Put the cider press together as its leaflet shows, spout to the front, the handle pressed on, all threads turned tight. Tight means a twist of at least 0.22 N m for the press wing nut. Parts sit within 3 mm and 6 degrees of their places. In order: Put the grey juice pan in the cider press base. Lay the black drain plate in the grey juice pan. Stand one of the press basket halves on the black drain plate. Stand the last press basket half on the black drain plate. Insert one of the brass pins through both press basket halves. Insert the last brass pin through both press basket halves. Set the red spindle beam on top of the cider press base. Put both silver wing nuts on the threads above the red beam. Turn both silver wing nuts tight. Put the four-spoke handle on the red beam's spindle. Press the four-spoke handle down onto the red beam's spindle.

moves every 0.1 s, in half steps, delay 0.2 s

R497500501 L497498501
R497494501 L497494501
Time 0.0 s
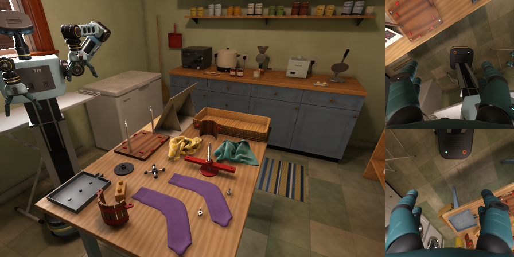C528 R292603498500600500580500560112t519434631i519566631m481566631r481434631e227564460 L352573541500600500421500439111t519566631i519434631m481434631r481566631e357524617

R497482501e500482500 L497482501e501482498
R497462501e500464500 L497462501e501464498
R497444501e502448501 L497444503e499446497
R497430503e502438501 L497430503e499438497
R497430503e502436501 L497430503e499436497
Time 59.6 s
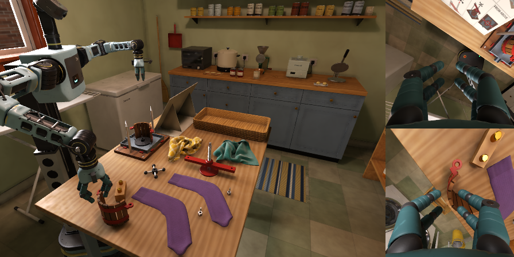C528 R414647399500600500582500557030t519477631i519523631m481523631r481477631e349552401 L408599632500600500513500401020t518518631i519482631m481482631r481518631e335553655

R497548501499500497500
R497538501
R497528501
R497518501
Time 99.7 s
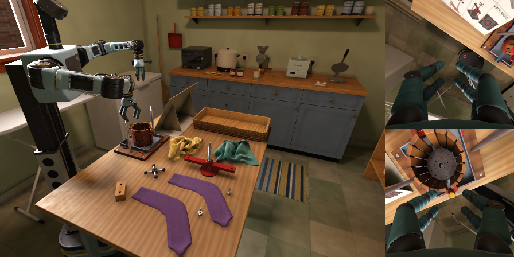C528 R411636545500600497418499442046t518469631i519531631m481530631r481469631e416568470 L408599632500600500513500401020t518518631i519482631m481482631r481518631e335553655

R604498444501596498500
R598498442501596498500
R595500438501596498500
R589504433501596498500
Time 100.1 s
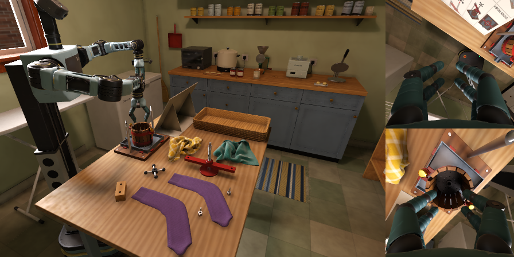C528 R427636538498600498401498489046t518469631i519531631m481531631r481469631e416567463 L408600632500600500513500401020t518518631i519482631m481482631r481518631e335553655

R581508426501596498500
R575510421501596498500
R568512416499596497500e490504457
R562516409499596497500e489500454
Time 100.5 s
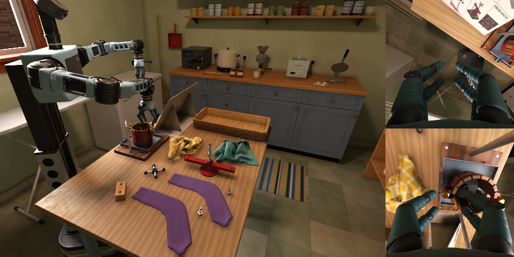C528 R442637526498600499411499545046t518469631i519531631m481531631r481469631e414568456 L408599632500600500513500401020t518518631i519482631m481482631r481518631e335553655

R555518406499596497500
R547522398501596498500
R542524394501596498500
R538526390500596500500
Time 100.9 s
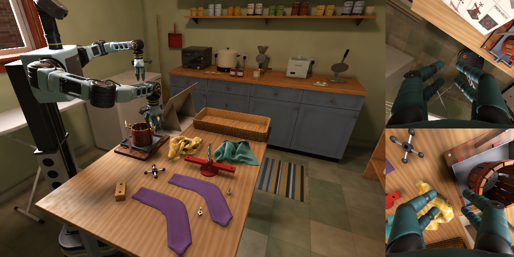C528 R451639513499600500444499583046t518469631i519531631m481531631r481469631e412568449 L408600632500600500513500401020t518518631i519482631m481482631r481518631e335553655

R536526389498596499500
R534528388498596499500
R533528390498594499500e477504458
R529524401499584497500e481500464
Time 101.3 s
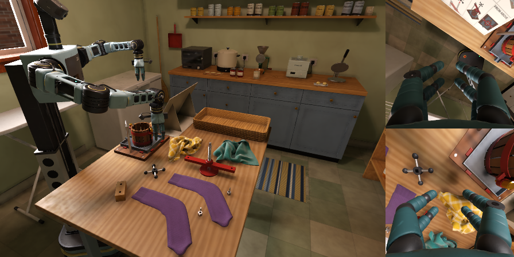C528 R457643496499600500491500600046t518469631i519531631m481531631r481469631e408570440 L408599632500600500513500401020t518518631i519482631m481482631r481518631e335553655

R524520417498570499500
R515514443499548497500
hold
R501502487
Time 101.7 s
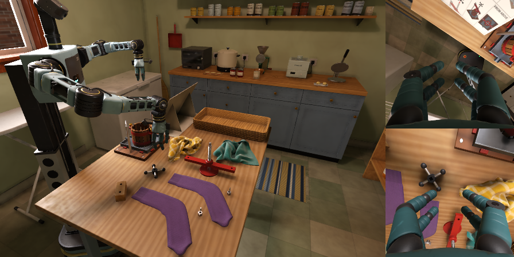C528 R461647484499600500528500596046t518469631i519531631m481531631r481469631e406570435 L408599632500600500513500401020t518518631i519482631m481482631r481518631e335553655

hold
hold
hold
B502500500
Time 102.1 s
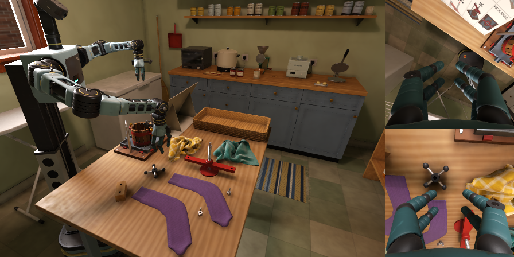C528 R462647481500600500536500593046t518469631i519531631m481531631r481469631e405570434 L408599632500600500513500401020t518518631i519482631m481482631r481518631e335553655

B510500499
B521500498
B532499497
B541499497
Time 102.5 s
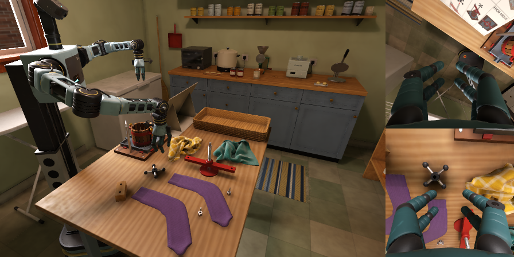C528 R466647481501600500536500593046t518469631i519531631m481531631r481469631e409570435 L412599632500600500512500401020t518518631i519482631m481482631r481518631e339553655

L509502499500500500500 B547499496
B551499496
B552498495
R494496500500500500500 B551498496
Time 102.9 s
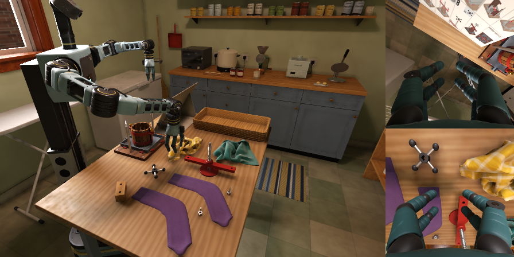C528 R484648483500600500537500593046t518469631i519531631m481531631r481469631e426570437 L432600634500600500511500401020t518518631i519482631m481482631r481518631e359553657

L493498497 B546499496
B539499497
B530499497
B519499498
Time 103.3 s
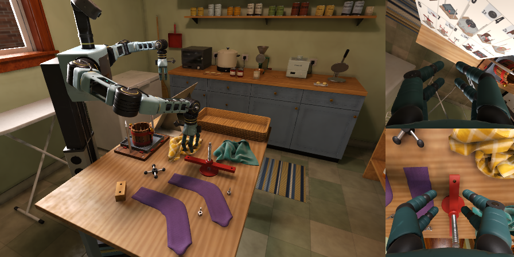C528 R504648483500600500538500593046t518469631i519531631m481531631r481469631e444570438 L453600635500600500510500401020t518518631i519482631m481482631r481518631e378553659

R493496497 B508500499
hold
hold
hold
